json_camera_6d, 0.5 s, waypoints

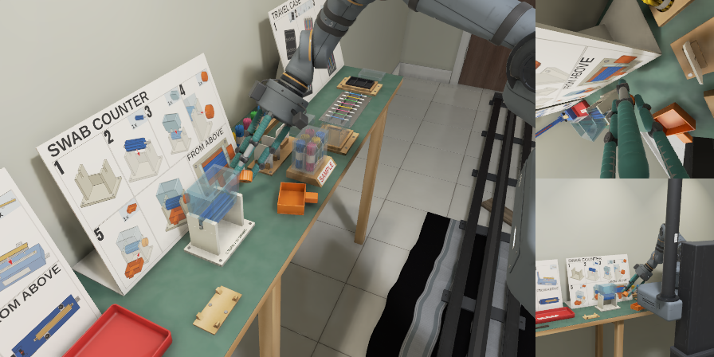R -56 -23 959, -52 83 18, 23 -7 97, 39. Camera 636, -1 -80 -61
{"arm": {"position": [-0.056, -0.023, 0.959], "rotation": [-0.823, -0.547, 0.152, 0.228, -0.073, 0.971], "gripper": 0.039}}

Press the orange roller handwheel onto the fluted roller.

{"arm": {"position": [-0.054, -0.007, 0.947], "rotation": [-0.625, -0.332, 0.706, 0.623, 0.332, 0.708], "gripper": 0.027}}
